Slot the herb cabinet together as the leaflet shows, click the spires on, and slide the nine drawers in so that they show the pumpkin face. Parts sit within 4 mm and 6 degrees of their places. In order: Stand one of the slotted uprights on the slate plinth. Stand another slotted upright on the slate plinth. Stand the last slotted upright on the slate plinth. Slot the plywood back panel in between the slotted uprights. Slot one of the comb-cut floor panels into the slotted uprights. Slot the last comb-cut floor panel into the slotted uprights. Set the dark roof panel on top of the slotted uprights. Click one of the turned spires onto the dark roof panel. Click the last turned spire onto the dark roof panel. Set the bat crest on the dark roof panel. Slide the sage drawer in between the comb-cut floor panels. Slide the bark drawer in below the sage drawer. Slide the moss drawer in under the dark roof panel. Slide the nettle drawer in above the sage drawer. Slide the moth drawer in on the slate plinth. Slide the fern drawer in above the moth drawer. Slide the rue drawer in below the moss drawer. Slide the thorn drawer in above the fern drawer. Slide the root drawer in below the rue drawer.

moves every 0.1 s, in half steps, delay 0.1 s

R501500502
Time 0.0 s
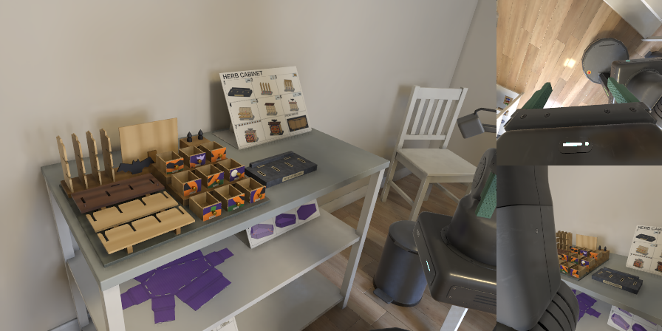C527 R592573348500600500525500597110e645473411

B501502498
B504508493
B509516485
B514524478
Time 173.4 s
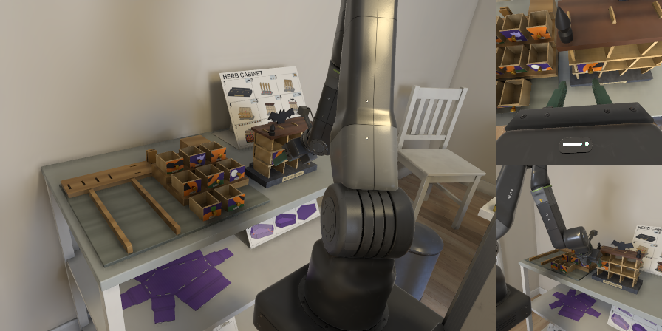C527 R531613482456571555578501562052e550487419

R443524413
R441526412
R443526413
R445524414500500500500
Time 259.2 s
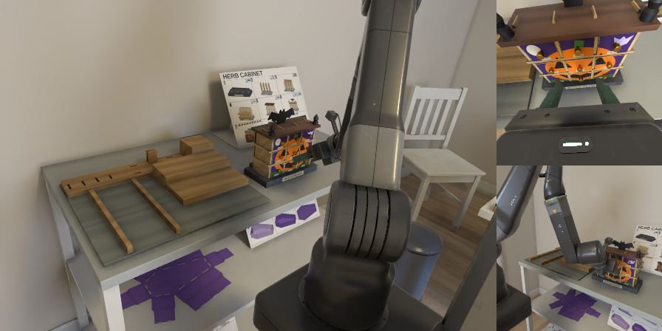C527 R550613495451560562579501562066e566493427

R510402467492500494521
R512402468492500494500
R511402470492498494500
R509406469494498495500
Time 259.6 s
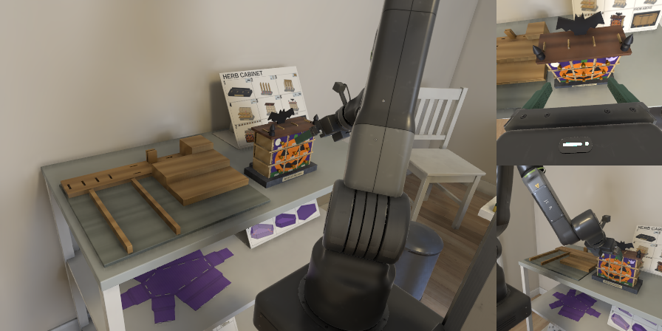C527 R553592488454566560579500561109e564480403

R506424474493500496500
R505444480495500497500
R503470490
hold
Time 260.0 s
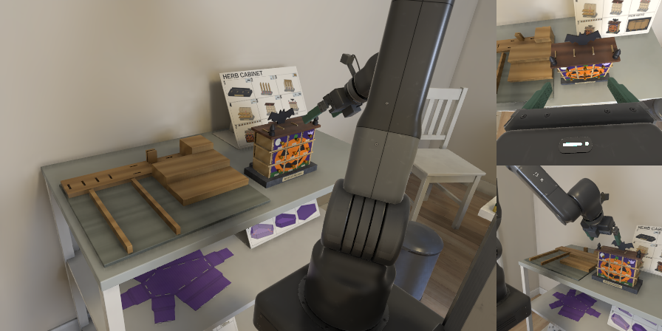C527 R555576483456570556579500561109e560475385

hold
hold
hold
hold
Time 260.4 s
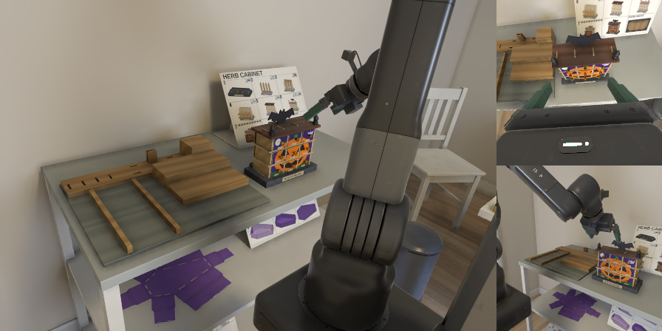C527 R555575482456570556579500561109e560474384

R497500501
hold
hold
hold
hold
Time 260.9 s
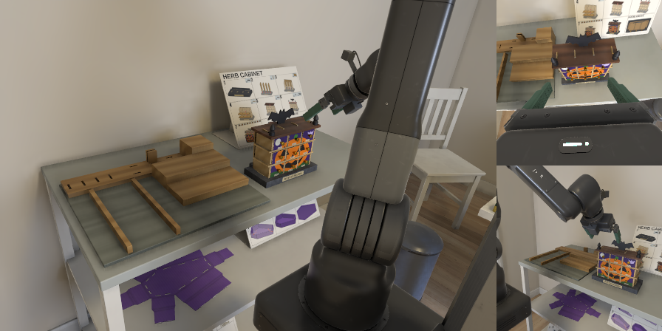C527 R555575483456570556579500561109e560475384

hold
hold
hold
hold
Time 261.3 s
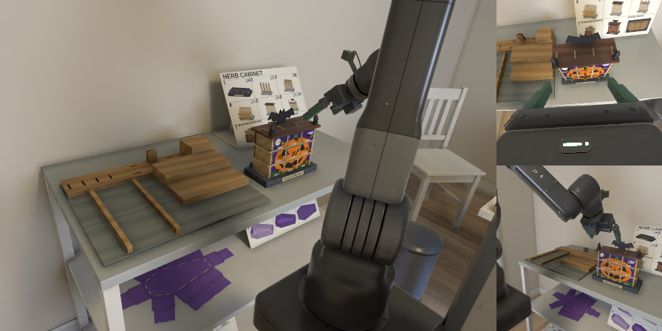C527 R555575483456570556579500561109e560475384

hold
hold
hold
hold
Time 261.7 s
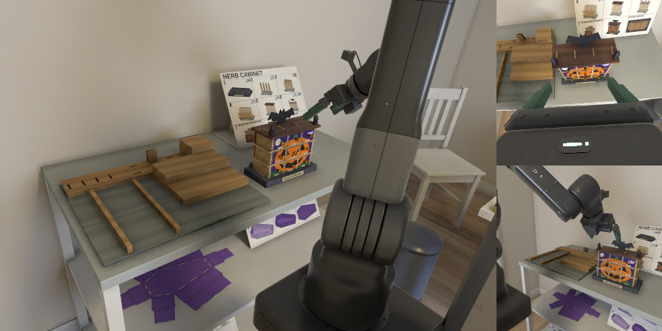C527 R555575483456570556579500561109e560475384

done
